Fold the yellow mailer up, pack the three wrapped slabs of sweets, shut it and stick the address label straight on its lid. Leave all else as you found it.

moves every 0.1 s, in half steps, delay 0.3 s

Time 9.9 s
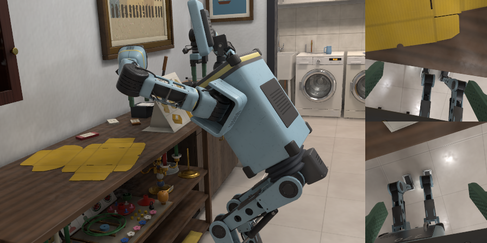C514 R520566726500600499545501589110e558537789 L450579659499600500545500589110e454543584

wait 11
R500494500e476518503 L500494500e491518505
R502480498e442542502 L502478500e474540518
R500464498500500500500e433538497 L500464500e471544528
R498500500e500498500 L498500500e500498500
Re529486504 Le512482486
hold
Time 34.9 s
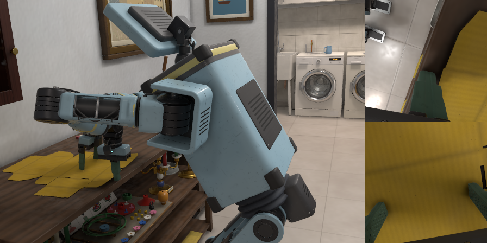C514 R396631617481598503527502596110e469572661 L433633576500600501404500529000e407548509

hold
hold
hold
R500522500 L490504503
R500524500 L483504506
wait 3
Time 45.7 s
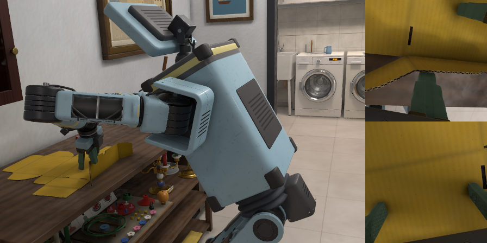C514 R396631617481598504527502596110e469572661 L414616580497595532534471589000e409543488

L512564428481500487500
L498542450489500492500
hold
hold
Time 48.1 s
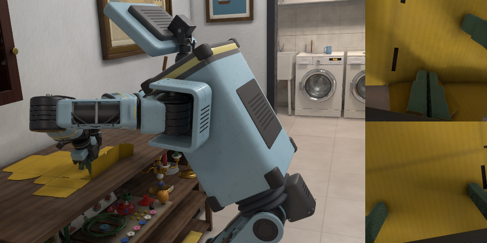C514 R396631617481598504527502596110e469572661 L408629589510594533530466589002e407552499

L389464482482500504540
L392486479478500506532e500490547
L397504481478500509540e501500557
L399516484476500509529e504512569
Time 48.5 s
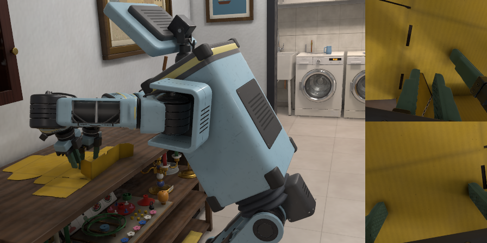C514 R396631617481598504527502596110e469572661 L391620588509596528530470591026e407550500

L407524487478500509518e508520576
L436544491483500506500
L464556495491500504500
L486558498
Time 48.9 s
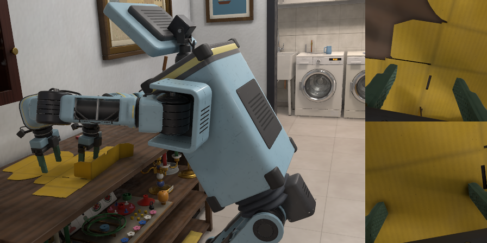C514 R396631617481598504527502596110e469572661 L369620584504599512531487594080e407550511

L496542500
L498524501
hold
hold
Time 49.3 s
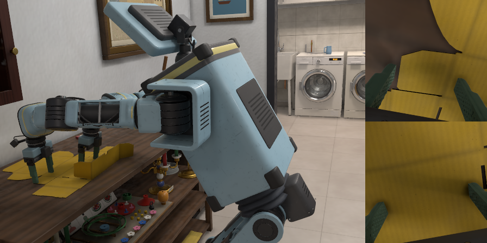C514 R396631617481598504527502596110e469572661 L363631583502600506531493595080e409558521

L500506504
L503504510
hold
L502502508
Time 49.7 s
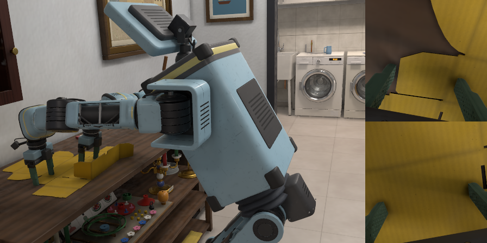C514 R396631617481598504527502596110e469572661 L363632583502600506531494595080e409559522

L500498504
L500494504
L500486504506500499500
L501480506513500496500
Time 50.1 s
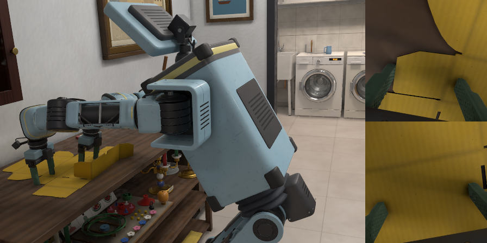C514 R396631617481598504527502596110e469572661 L363632584502600506531494595081e409559522

L502470508521500492500
L503466512524500491500
L503466516525500492500
L504470518525500492494
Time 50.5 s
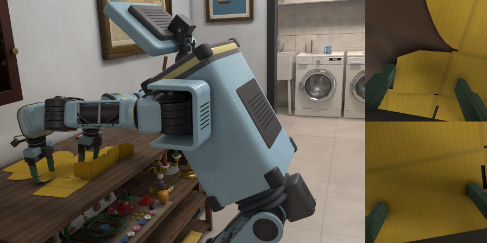C514 R396631617481598504527502596110e469572661 L363628584503599512531488594081e408558520

L505474520517500494500
L507480523511502495494
L508486525502502499500
L509492529496502502494
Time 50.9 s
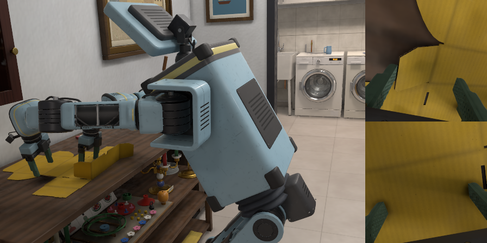C514 R396631617481598504527502596110e469572661 L363621585508596528529471591076e407556512

L512498534488500503500
L512508539480500505494
L514516542478502506500
L515524544484502503494
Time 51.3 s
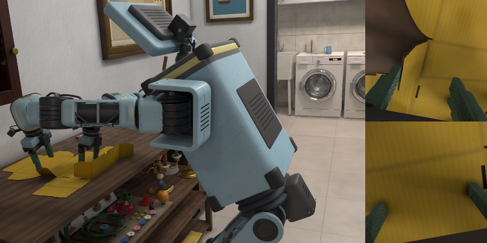C514 R396631617481598504527502596110e469572661 L365616589507596525530474592067e407554514

L515532546497502499500
L516544548511500495494
L514556542516500492500
L511566532514500493494
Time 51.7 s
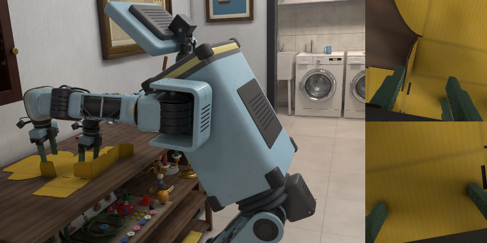C514 R396631617480598504527502596110e469572661 L367614596502599510531490595056e410552528

L505574520511500495500
L502538523514500498494
L502526514
L501518506504500498497
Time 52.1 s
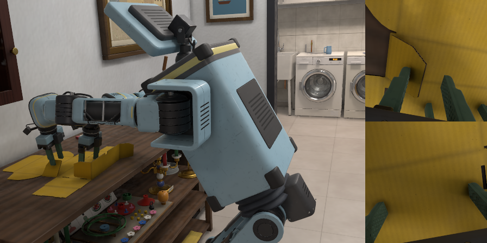C514 R396631617481598504527502596110e469572661 L370623604506598519530480593043e412557533

L500512504
L498504501500500500500
L495484494496500502500
L491466482492500502500
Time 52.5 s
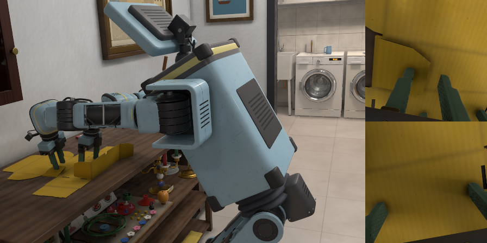C514 R396631617481598504527502596110e469572661 L371628607507597524530475592034e412561533

L488460470488500503500
L485466460487500504500e493460486
L482484453485500505500e494472483
L478502449484500503494e497488484
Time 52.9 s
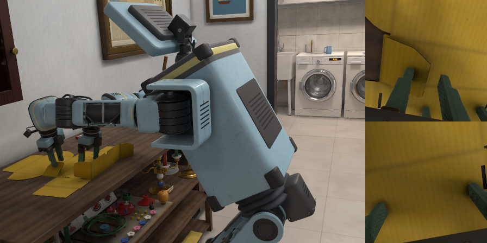C514 R396631617481598504527502596110e469572661 L370623604506598520530479593034e412559532

L473518458481500502500
L468522471479500503494
L481516487486502502500
L492508497494500501500
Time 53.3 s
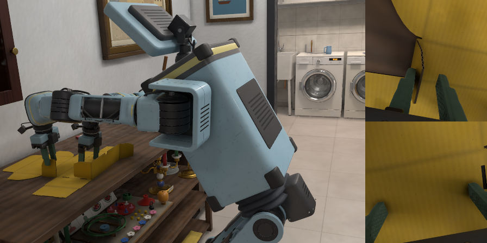C514 R396631617481598504527502596110e469572661 L366620594503600509531491595028e411554529

hold
L498502501500500500494
hold
L498502501500500500494
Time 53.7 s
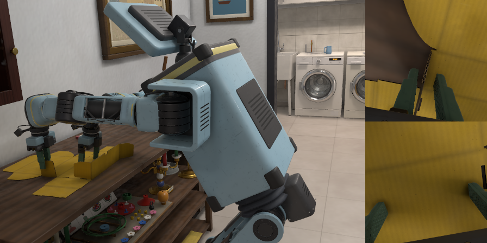C514 R396631617481598504527502596110e469572661 L363623591501600500531499595023e413556534

hold
L498502501500500500497
hold
L498502501499500498497
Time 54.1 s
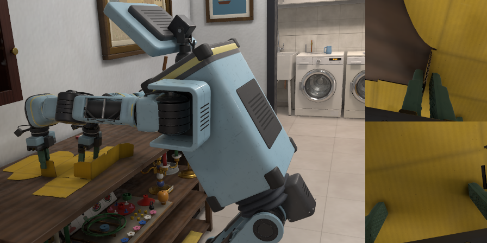C514 R396631617481598504527502596110e469572661 L363623591501600500531499595011e413556534

hold
L496502497498500501500
L501498497500500504500
L508494494502500508500
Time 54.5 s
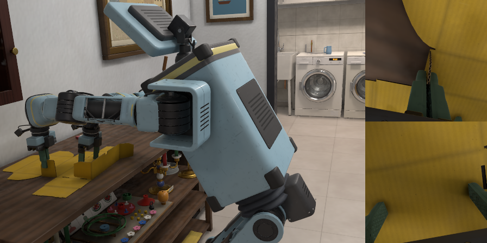C514 R396631617481598504527502596110e469572661 L363623592501600500531499595003e413556535

L515488490503500512504
L525484488504502513500
L532482489505502515500
L539484488505502515500
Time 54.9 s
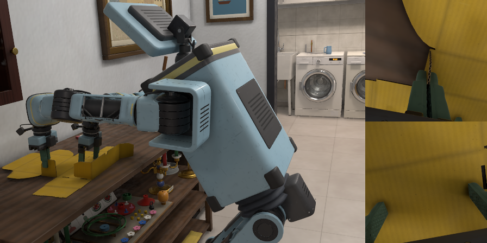C514 R396631617481598503526502596110e469572661 L364622591496600502530499595002e411554530

L543490488504502518500
L548496488505504520504
L552506488505504520500
L551516486504504518500
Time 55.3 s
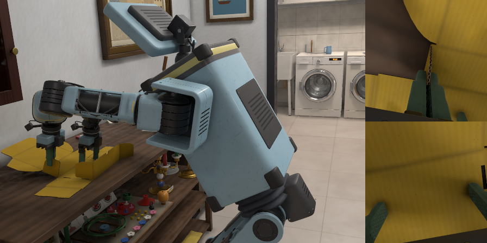C514 R396631616482598503524502597110e469572661 L370619588481598507530499596003e409545518

L548526488503504516500
L543534488505504515500
L538538491503502512500e500500500
L530540492500502504500
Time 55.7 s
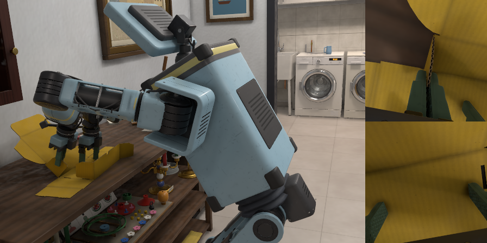C514 R396631616481598503524502597110e469572661 L378619586463592512530500595003e409538510

L522540494497504499504
L518542496497502495504
L514544498497502495500
L512542497
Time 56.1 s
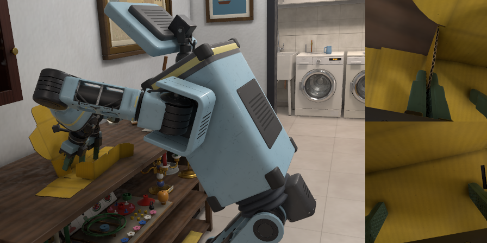C514 R396631616481598503524502597110e469572661 L384623584453587515530500595003e409537509

L506532499
hold
hold
L501528502498500496490
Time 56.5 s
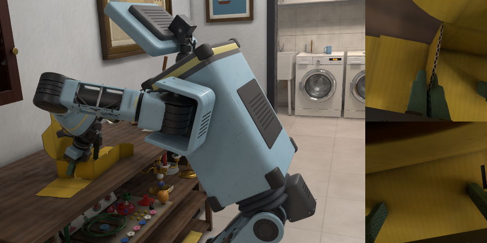C514 R396631616481598503524502597110e469572661 L387627583453587515531500595003e409539509

R498524505 L501532502e494528501
R498508505500506496500 L500534500
R497486504503506496478
R495456504504504505500
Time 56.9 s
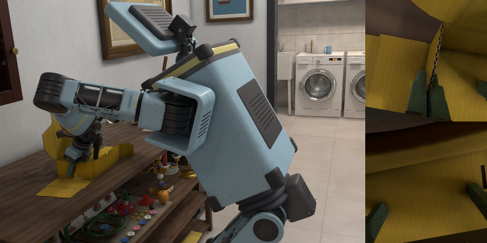C514 R396631616481598503524502597110e469572661 L387628583454588515530500595002e409539510

R495430504505502511463
R496422506504502513500
R495424507503502516469
R492426506504500513500
